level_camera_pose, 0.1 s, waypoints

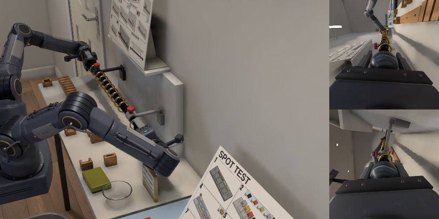R -98 807 1367, -40 -1 92, 27 95 13, 59. L -344 806 1945, 39 0 -92, 13 99 6, 69. Base. Camera 954, -1 47 88, 100 2 0
R476702592460499592527595513059 L414702736539500408513599506069 B500500500

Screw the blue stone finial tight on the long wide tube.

R475702592461500592537592515070 L414702736539500408452585479069
